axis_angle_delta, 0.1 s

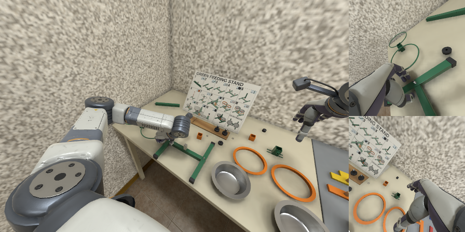R 614 -118 1117, 0 0 -100, 100 0 0, 96, tips 15 -12 123, 21 106 124, 4 106 125, -13 107 122, -28 104 102. L 437 338 882, 6 0 -100, 2 -100 0, 38, tips 15 -20 124, 24 -73 125, 7 -73 125, -10 -41 64, -22 -40 57. Base. Head 36 39. Camera 119 51 1412, 62 46 -63, 59 -80 0

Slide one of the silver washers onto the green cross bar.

right position: 0.0 0.0 0.0
left position: -0.1 0.0 2.1; gripper: 3.8; thumb: 0.0 0.0 0.0; index: 0.0 0.0 0.0; middle: 0.0 0.0 0.0; ring: 0.0 0.0 0.1; little: 0.0 0.0 0.1
base: 0.0 0.0 0.0
head: -0.1 0.1
